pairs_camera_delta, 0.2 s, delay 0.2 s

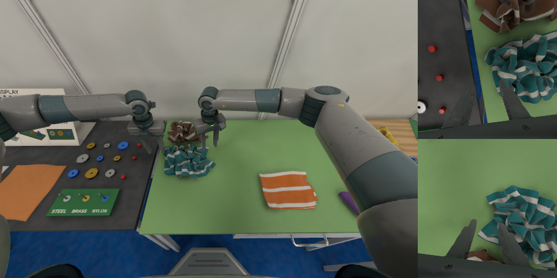R 3 31 744, 0 67 74, -92 28 -26, 47. L -242 52 712, 0 66 75, 100 0 1, 51. Base. Head 0 48. Camera 1469, 0 -67 -75

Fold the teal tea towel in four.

R: position x=-24 y=-25 z=+36 rotation rx=+0.4 ry=+9.6 rz=+10.6 | L: position x=-6 y=-27 z=+28 rotation rx=+0.2 ry=-0.1 rz=+0.0 | base forward=+0 left=+0 turn_left=+0.0
